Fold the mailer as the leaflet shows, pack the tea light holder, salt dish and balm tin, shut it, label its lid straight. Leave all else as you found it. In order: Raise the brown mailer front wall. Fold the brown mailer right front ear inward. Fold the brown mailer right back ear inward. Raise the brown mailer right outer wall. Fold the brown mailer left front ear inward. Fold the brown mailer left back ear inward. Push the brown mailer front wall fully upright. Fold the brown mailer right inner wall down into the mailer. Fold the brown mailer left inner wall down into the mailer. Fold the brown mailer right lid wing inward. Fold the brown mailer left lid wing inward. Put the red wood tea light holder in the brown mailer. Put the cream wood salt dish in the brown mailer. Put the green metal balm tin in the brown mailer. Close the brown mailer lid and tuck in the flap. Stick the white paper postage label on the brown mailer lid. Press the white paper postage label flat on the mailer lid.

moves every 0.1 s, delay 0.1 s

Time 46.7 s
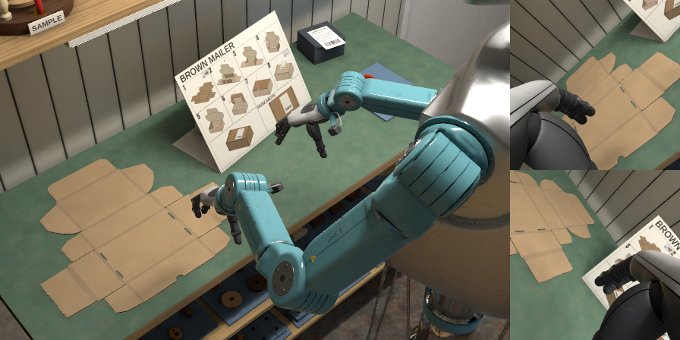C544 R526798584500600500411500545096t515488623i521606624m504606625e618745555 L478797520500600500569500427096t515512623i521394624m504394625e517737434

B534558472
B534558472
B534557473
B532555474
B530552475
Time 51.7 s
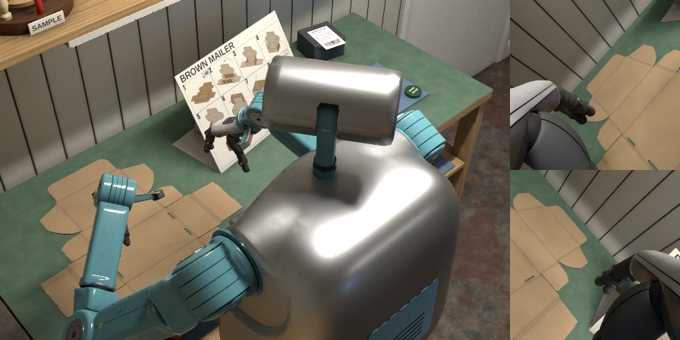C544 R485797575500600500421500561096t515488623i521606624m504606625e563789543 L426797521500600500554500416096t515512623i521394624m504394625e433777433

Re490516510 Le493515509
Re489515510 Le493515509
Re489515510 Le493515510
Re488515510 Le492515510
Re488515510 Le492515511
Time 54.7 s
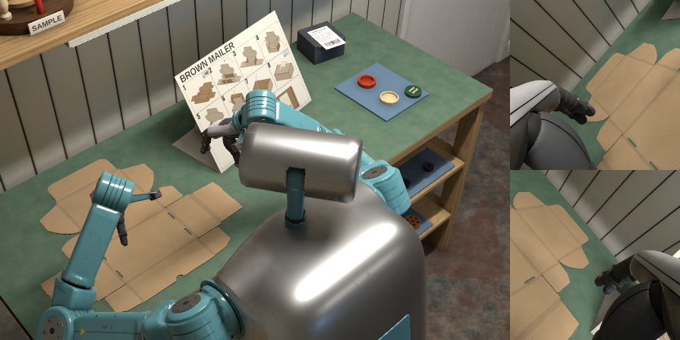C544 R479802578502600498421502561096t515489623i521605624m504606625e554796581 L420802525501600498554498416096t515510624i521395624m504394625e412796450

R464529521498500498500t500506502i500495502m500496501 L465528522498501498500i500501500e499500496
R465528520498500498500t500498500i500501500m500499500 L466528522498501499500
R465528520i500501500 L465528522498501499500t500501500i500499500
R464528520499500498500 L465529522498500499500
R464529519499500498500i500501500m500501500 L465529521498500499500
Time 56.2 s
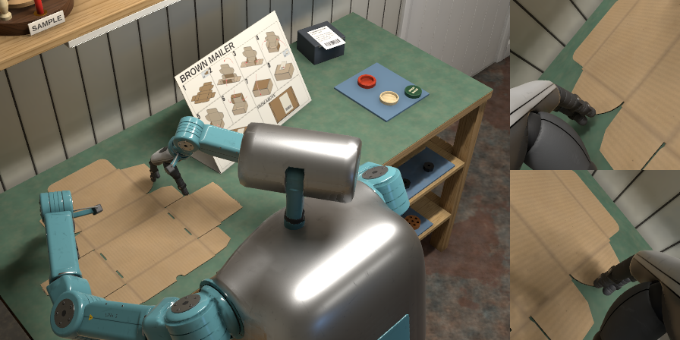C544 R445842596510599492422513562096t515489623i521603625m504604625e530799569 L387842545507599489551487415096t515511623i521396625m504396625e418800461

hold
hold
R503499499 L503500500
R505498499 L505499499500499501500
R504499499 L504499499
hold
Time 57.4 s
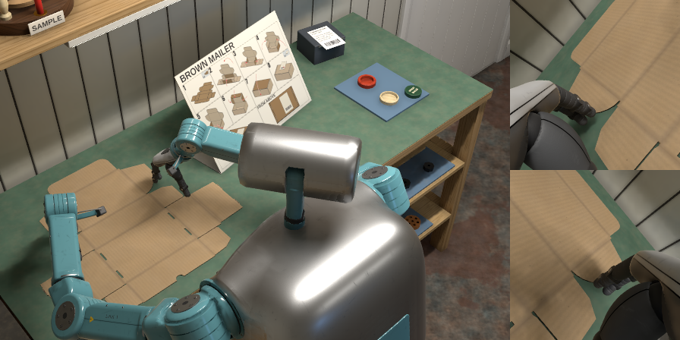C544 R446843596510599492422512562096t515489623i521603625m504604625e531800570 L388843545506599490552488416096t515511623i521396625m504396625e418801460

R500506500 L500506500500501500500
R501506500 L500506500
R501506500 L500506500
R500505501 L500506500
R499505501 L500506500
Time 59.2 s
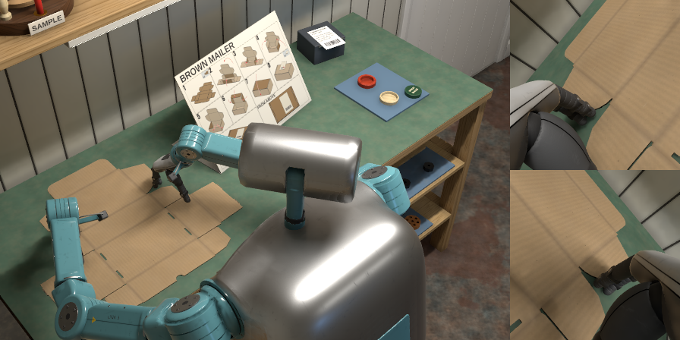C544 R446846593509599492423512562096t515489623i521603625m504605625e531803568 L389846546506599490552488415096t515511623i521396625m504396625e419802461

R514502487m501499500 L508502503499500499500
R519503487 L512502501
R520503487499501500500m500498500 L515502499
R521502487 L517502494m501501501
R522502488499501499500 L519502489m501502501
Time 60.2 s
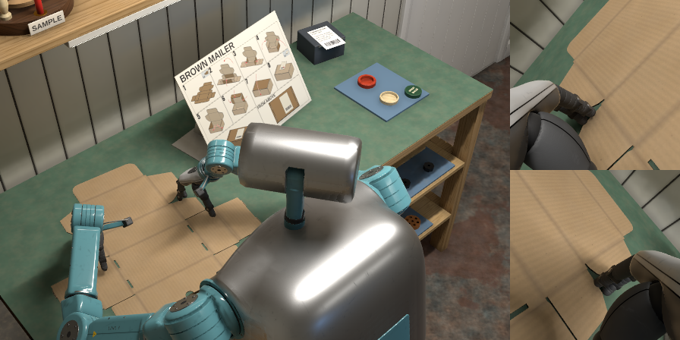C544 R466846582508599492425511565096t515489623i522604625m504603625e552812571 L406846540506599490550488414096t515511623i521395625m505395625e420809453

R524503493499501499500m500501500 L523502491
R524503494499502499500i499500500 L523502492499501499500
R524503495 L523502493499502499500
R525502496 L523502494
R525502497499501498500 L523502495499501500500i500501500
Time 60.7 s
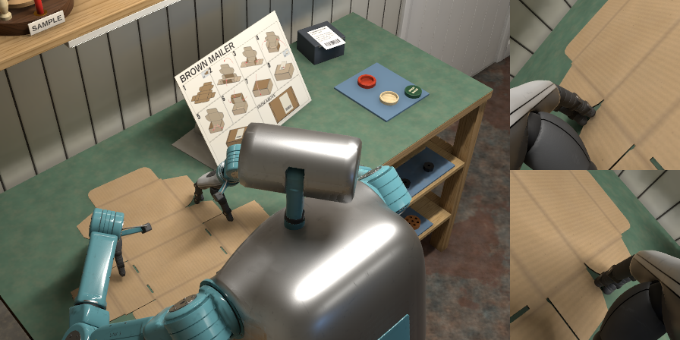C544 R478846579507599492425511566096t515489623i521605624m505605625e563814571 L418846537506599490548488413096t515511623i521396624m504396625e422812450

R525503499499502498500m499498501 L524503497499501500500m500501501
R524503500499502499500i499498500 L524502498499502499500i500502500
R523503501499502499500 L525502500i500503501
R521502502m499497501 L525502502i500504501
R514498502i500500501 L523503503499502499500i500505502
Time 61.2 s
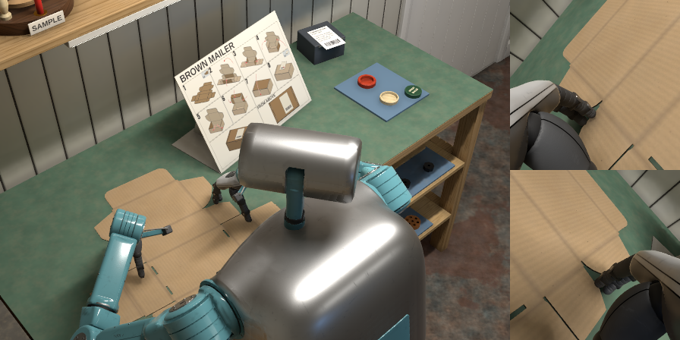C544 R489846579507599492427511568096t515489623i520604624m504605625e575813572 L430846537506599490547489412096t515511623i521399625m503395625e425815451

R506494501i500499501 L520502503i500503501
R501487502i501500501m500499500 L513498501m501502500
R501483502m501501499 L505494500
R501488502 L500487500i501501500m501500500
L498483500i501496499m500499500
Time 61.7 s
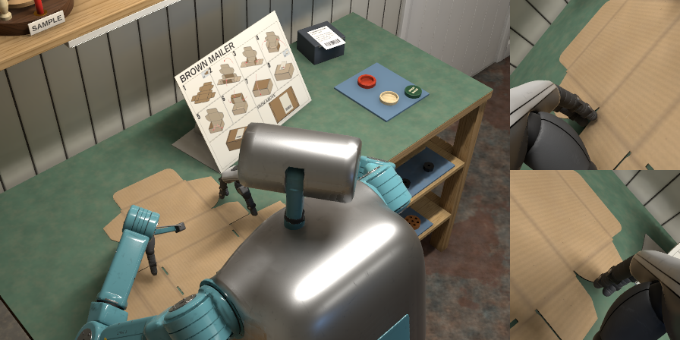C544 R491841580508599491427512568096t515489623i521602626m504604625e575811573 L435843538506599489545488412096t515511623i521402626m505397626e426815454

Ri500502499 L498487501i500495499m500498500
Li500495499
L500499500
hold
hold
B492498500
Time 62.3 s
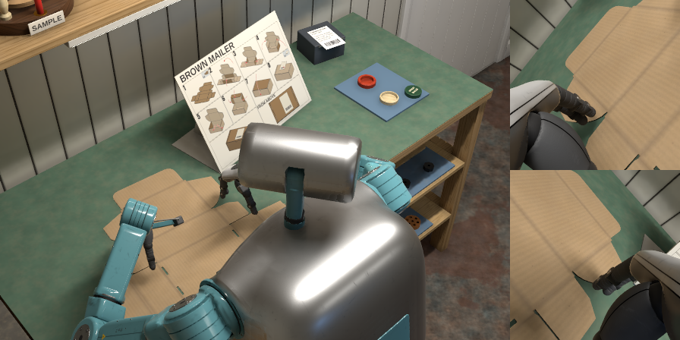C544 R491841580508599491428512568096t515489623i521600626m504604625e575811574 L435840538507599489545488412096t515511623i521396625m505395626e425814455

B478494499
B464490498
B454488498
B450487498
B453487498
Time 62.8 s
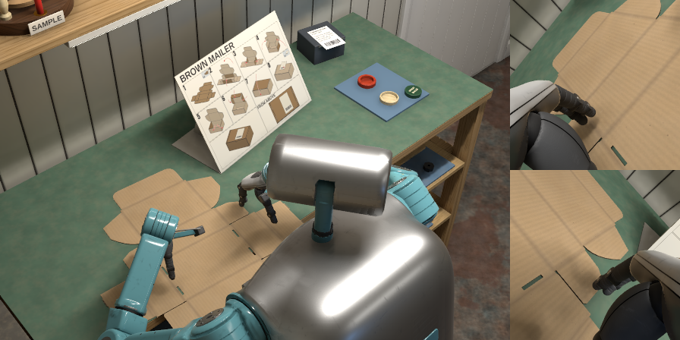C544 R509841569508599491428512568096t515489623i521600626m504604625e592811562 L452840527507599489545487411096t515511623i521396625m505395626e442814444

B462490498
L499501501 B476494499
hold
hold
hold
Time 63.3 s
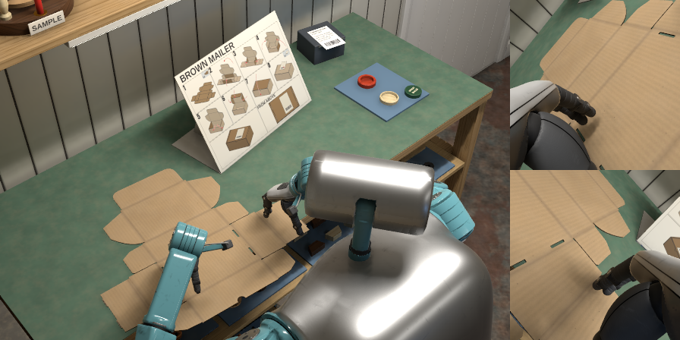C544 R519841563508599491428512569096t515489623i521600626m504604625e603811556 L462840521506599489544488411096t515511623i521396625m505395626e452814438

hold
hold
hold
R487500518495503508500t500504501i500504499m500498500 L508499498504510507500t500496501i500502501
R475499535490506516500t500510501i500498499m500493500 L517498496508521515500t500490501i500509501m500506500
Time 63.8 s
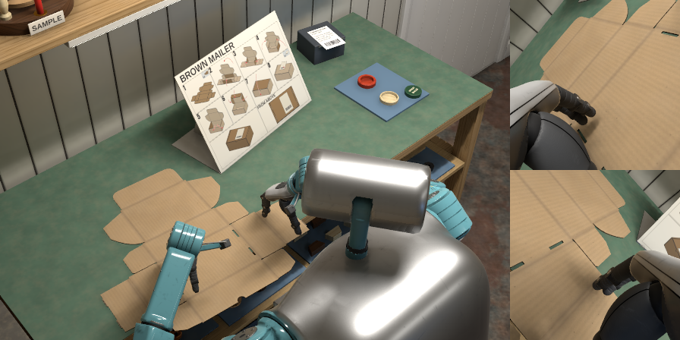C544 R516841566504599488429511569096t515490624i521600626m504604625e602811556 L463840521502600491540491409096t515510624i521396625m505395626e452814438

R470498542488507520500t500514500i500492499m500487500 L521499495510526518500t500486501i500514501m500511500
R469498542489507521500t500512500i500490499m500487500 L520500494510526518500t500488500i500511500m500511500
R469499542489507521500t500511500i500490500m500488501 L519499494510526518500t500490500i500509500m500511500
R469499542488507521500t500512500i500488500m500488500 L519499494510526518500t500489500i500510500m500511500
R468500543489508521500t500512500i500487500m500488500 L518500494510525518500t500487500i500510500m500512500
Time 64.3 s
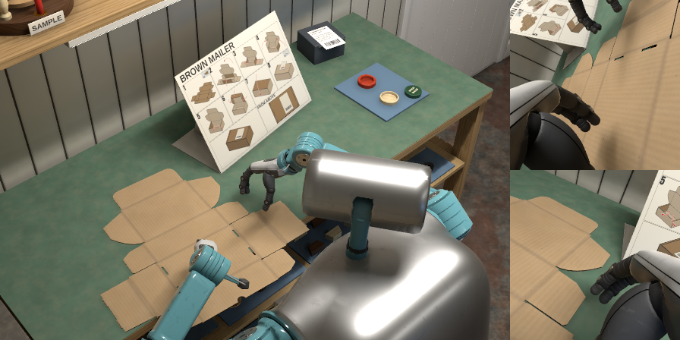C544 R499840586468589468435504576061t515509625i521586626m504585626e595813555 L473839520469594516492514401063t515491625i521415626m505412626e449815427

R470501541489508521500t500510500i500488500m500488500 L518501493510525517500t500489500i500509500m499512500
R477507530491506518500t500509500i500488500m500488500 L518501493510526517500t500491500i500511500m499512500
R486513518493504513500t500509500i500488500m500488500 L518500494510526518500t500491500i500513500m500513500
R493513508496502508500t500509500i500488500m500488500 L517501494510526518500t500490500i500514500m500513500e491490483
R497510502498501505500t500510500i500489500m500489500 L515503494510524517500t500489499i500513499m500513499e491489484
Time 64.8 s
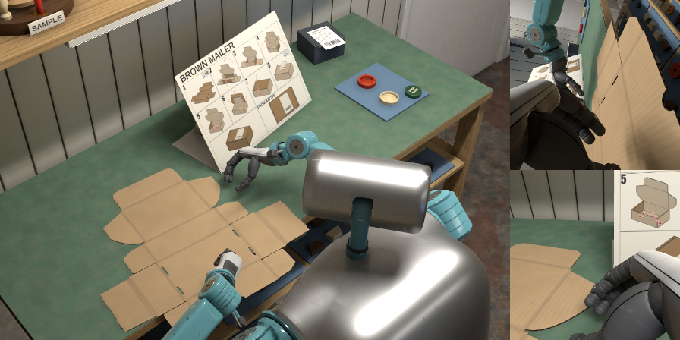C544 R487843599443571458441500581026t515524625i521566626m504566626e584814553 L482838518456575550443519420028t515475625i521433626m504432626e446812417

R499506500t500511500i500494500m500494500 L511507495508519513500t500489499i500508499m500506499
Rt500502499i500497499m500498499 L509511497505513508500t500496500i500504500m500506500
Rt501511496i500491497m500495498 L505517499502507504500t500498500m500503500
Rt500501500i500499500m499500500 L501520500t500499500i500502500m500501500
Rt500509498i500496499m500497499 L500518500t501490497i500507497m500503498
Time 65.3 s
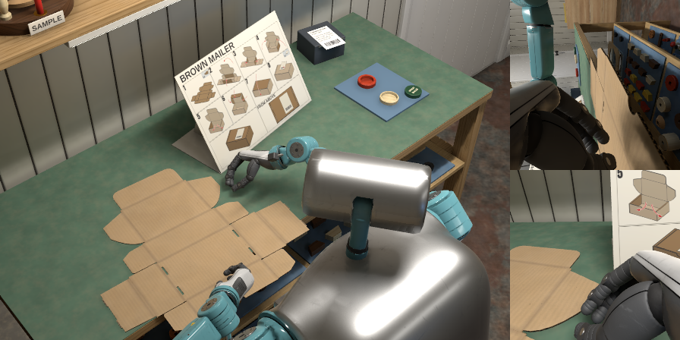C544 R487844599442570458441500581005t516537623i521555624m504557624e584815552 L486845517458564564425515436011t515467624i521441626m504441625e446812412

Rt501516495i499491497m500495498 L500514499t500499500i500502500m500501500
Rt499498501i500502501m500501501 L500510500t500495499i500503499m500503500
R499501500499500501500t500499501i500501501m500500501 L500509500t500492497i499505498m500503499
R494502496498500503500t500493503i501505502m500504502 L500507500t499502501i500496501m500499501
R488502492496500505500 Li500494502m500498501
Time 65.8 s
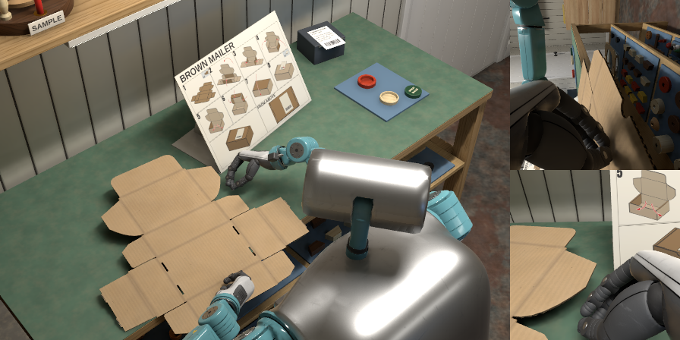C544 R486845599440568457441500581002t515539623i521556625m504557625e583815552 L486850517458564565425515436000t516459622i520446624m504444624e448814411

R483504488495500507500t500496501 L500502500i501493502
R480504486494500508500i500501500 L500501500t500503501i501495501m500499500
R479504485494500509500 Li501496501
R478503485493500510500 Lt501503501
R477503485493500510500 Li499500500
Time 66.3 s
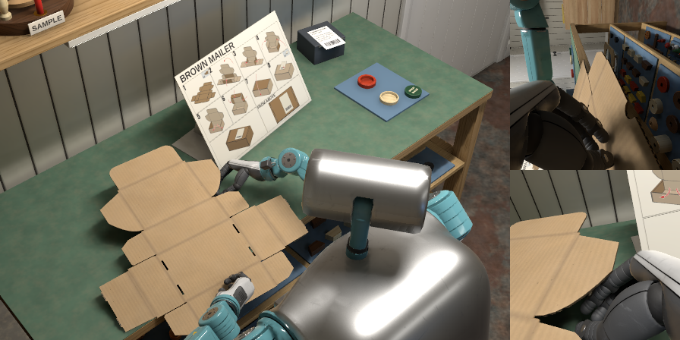C544 R475846591432553450441500581009t515535624i521559626m504559626e576818547 L486850517458564564425515436009t515464624i522439626m504442625e448814411

R479502486494501509500 Lt501502500i500502499
R487502490496501506500 Li500503499
R495502496
hold
hold
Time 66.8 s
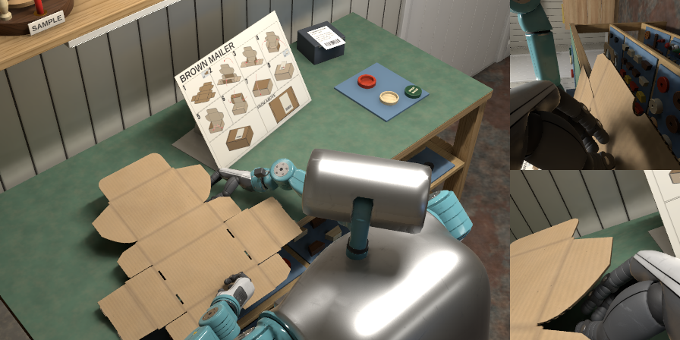C544 R470846587427543447442500581008t515535624i521559626m504559626e571819544 L486850517458564564425515436010t514466624i521441625m504442625e448814411

L499494501t502499500
L499487501
L499483503
R500499500 L497483507t499499500
L490486520500501501500
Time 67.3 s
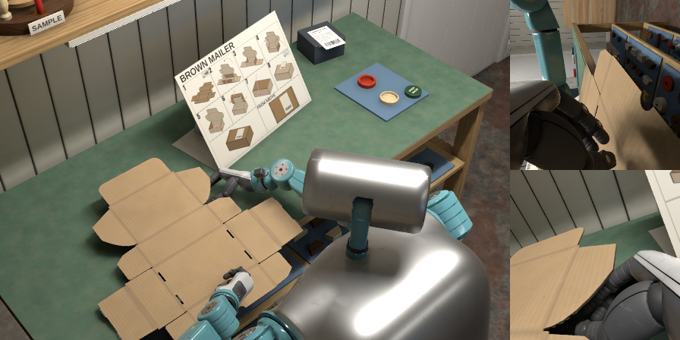C544 R470846587427544448442500581009t515535624i521559626m504559626e571819544 L485844518458564564425515436009t516465624i521441625m504442625e446812413

L484489533501501502500
L480491541501502503500
L480492541501502503500
L483497532
L489503521500501501500
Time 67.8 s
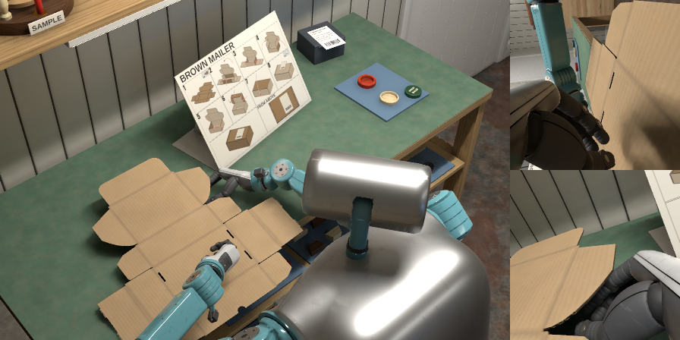C544 R470846587427544448442500581009t515535624i521559626m504559626e571819544 L475840537457561566423513438008t515465624i521441625m504442625e442805428

L494509510
Ri500499499 L498512505
L499515501
L499514501
L499510500
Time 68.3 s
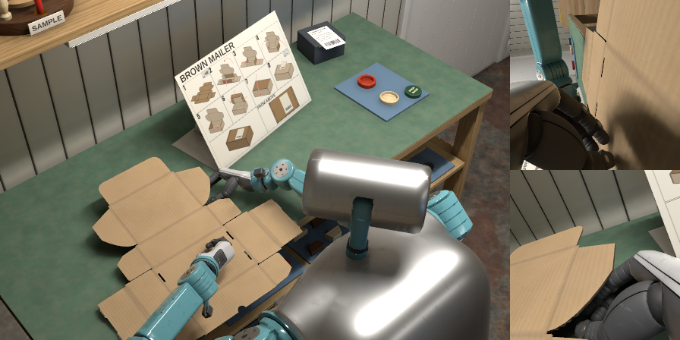C544 R470846587427544448442500581008t515535624i521557625m504559626e571819544 L473846540457561567422512438008t515465624i521442625m504442625e444807430

Ri500501501
hold
hold
L500505499
L500508499
L500509499i500499501
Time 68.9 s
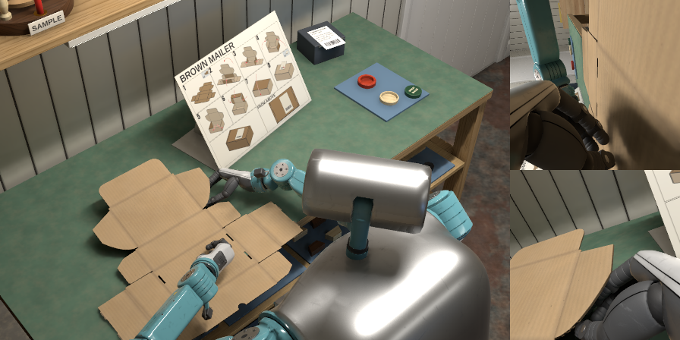C544 R470846587427543448442500581008t515535624i521558626m504559626e571819544 L473847540457561567422513439008t515465624i521442625m504442625e444808429

L499509498
L499510498
L498511498
L498511498
hold
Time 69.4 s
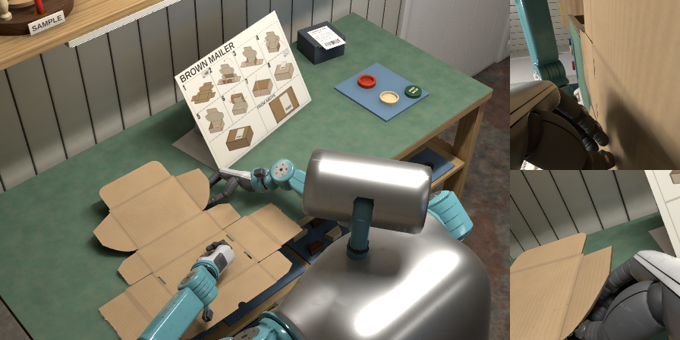C544 R470846587427543448442500581008t515535624i521558626m504559626e571819544 L474847540457560568422514439008t515465624i520443625m504442625e445809429

Li502498501
hold
Li502497501
R495496495503495502500 L499512498i502497500
R488487486508488505500 L499513498i503497500
R486479480513483507500
R491474479517481509500
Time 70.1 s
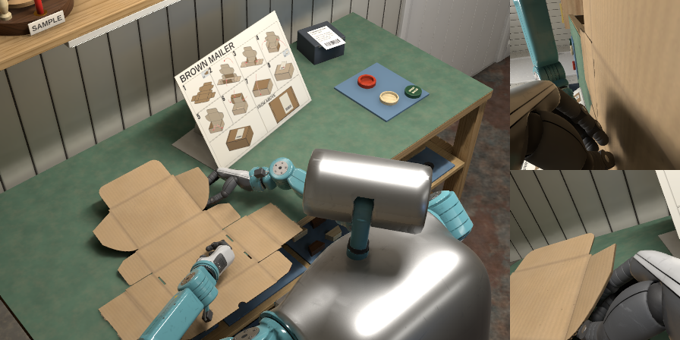C544 R468843583430544443434491574008t513536624i521559626m504559626e568817544 L474847540457559568422514439007t515465624i521444624m504442625e445809429

R500473479517479512500i500500499 L498514498i503494503
R507473480516478515500t503498501 Li503492504
R512475478515477516500t504498501 Li503490504
R516479476513476515500t505499501 Li503489504
R518484475513475513500t506500501 Li502488504
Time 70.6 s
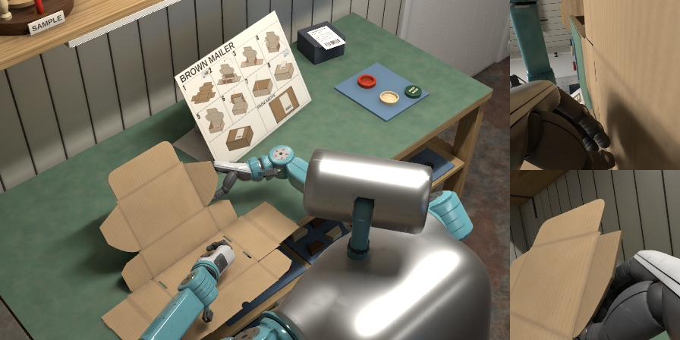C544 R472829572443547433419455538010t512534624i521558625m504559626e566814546 L474847540457559568422514439006t515465624i521447624m504442625e445809428

R520489473513476511500t507501501i500500501 L498514499i502487504
R521495472514477508500t506501500 L498514499i502486504
R521501472516478505500t505500500 Li503486504
R519504475517481503500 Li503485504
R517507479516486501500t503498500 Li503484504
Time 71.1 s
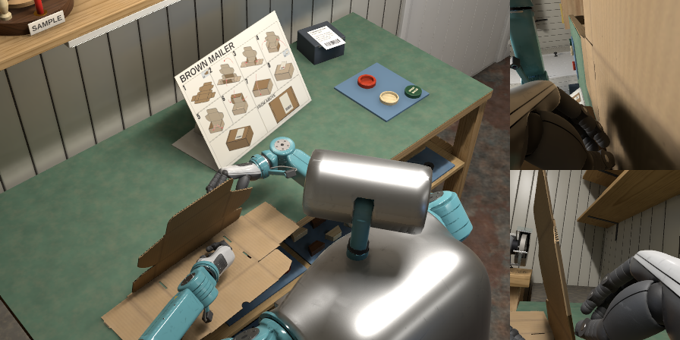C544 R483826558464559427422438489007t516537624i521559626m504559626e567813548 L474847539457560568422514439006t515465624i521445624m504442625e445809428

R512507485513492501500t502497500e514507500 Li503483504
R506505492508496501500e510505501
R501500504 Li504483504
R495495519499500500500t500497501 Li504482504
R495491529504503502500
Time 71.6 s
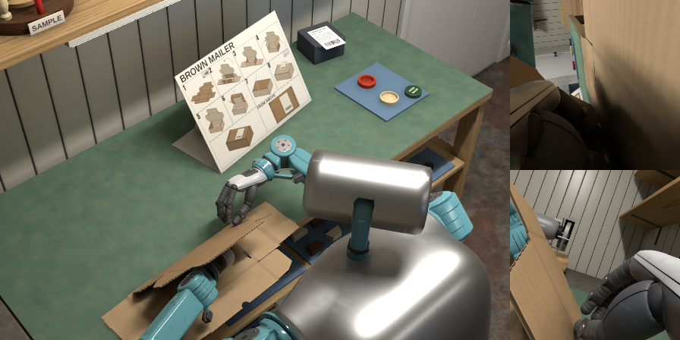C544 R488827554470569435425440471008t518536624i521559626m504559626e569812549 L473847539457560568422513439007t515465624i521444624m504442625e445809428

R500491531515508506500t498498501 Li504481504
R508494532522512508500
R513496533523513508500t499499500 L499513501i504480504
R518498536519513505500t499500500
R523499538514513502500t499501500 Li504480504
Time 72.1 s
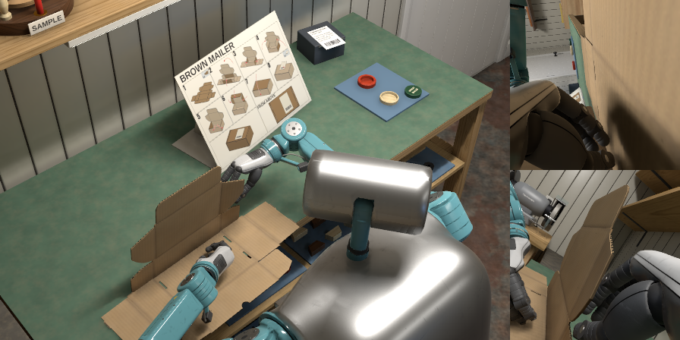C544 R490824572453580464427441465010t516533625i521559626m504559626e579813553 L473847539457560568422513439008t515465624i521442625m504442625e445809428

R521500531509510500500 Li504481504
R510501517504505500500
hold
R499502501 Li504486502
Li504487501
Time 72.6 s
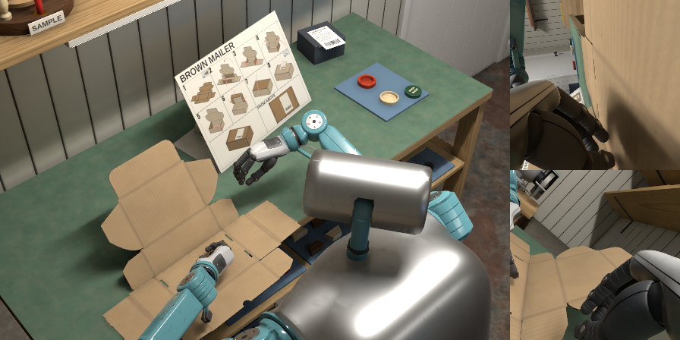C544 R496824582448583479424444468009t515534625i521559626m504559626e585813554 L473847539457560568422514439011t515465624i521437627m504442625e445809428

Li504488501
Li504489501e505507501
Li504490502e512516497
Li503491502e518524493
Li503492502e523527493
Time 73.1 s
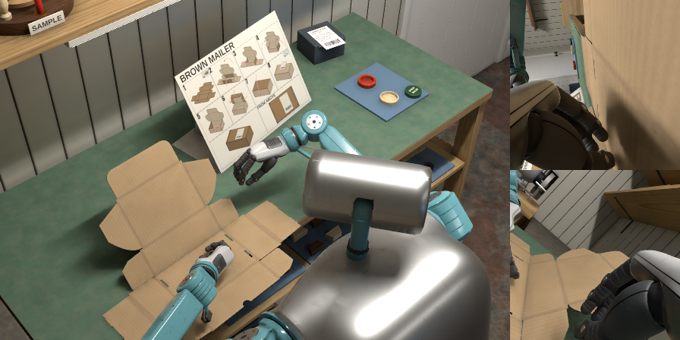C544 R496824582448583479424444468009t515534625i521559626m504559626e585813554 L473847539457560568422514439011t515465624i521437626m504442625e448814426

L500513500497499501500i503493502e525527493
Le528527494
Li503493501e532528495
Li503494501e535527496
Le539526498
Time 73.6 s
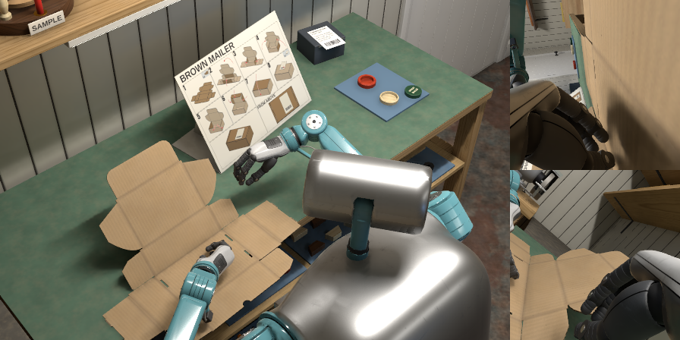C544 R496824582448583479424444468009t515534625i521559626m504559626e585813554 L473847540457559568422514439010t515465624i521438626m504442625e463827423

Li503495501e543524500
Li503496501e546522503
Li503497501e550520506
Li502498501e545515508
hold
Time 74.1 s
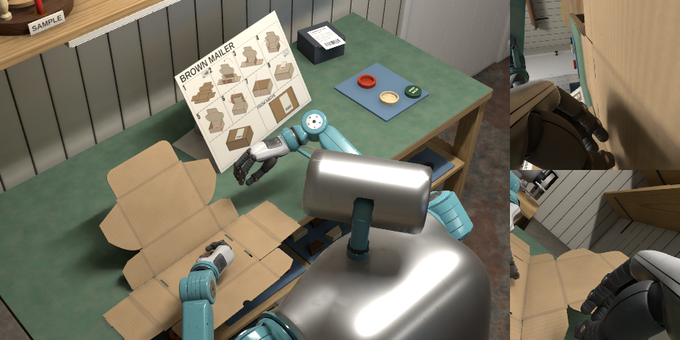C544 R496824582448583479424444468009t515534625i521559626m504559626e585813554 L473847540457559568422514439010t515465624i522438626m504442625e485838426

Li502499501
hold
Li502499501
Lt500501500m500499500
R505500487500503498500t500495500i500506500m500506500 L498508498t500507500i502492501m500493500
R513498468501507497500t500489500i500511500m500511500 L498501498497500500500t500512500i502485500m500488500e491497498
